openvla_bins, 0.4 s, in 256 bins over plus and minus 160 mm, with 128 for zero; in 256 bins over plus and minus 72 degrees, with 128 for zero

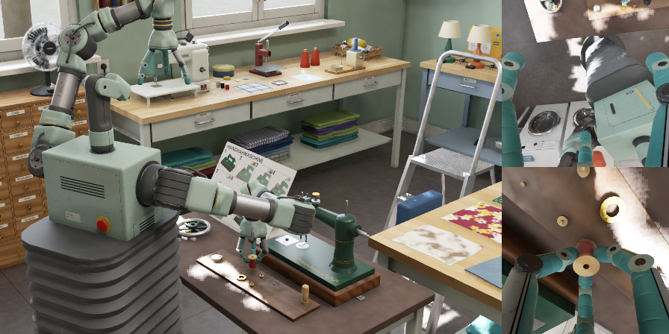R 7 304 2214, 0 93 37, -84 -20 51, 23, tips 0 -18 146, 17 10 146, -18 11 146. L -265 -277 2051, 0 93 36, 89 17 -43, 142, tips 0 82 147, 71 -41 147, -71 -41 147. Base. Camera 1150, 0 -93 -36

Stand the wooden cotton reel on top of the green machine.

168 85 101 128 128 127 14 128 128 128 128 128 128 128 128 128 128 128 128 128 128 128 255 128 128 128 128 128 128 128 128 128 128 128 128
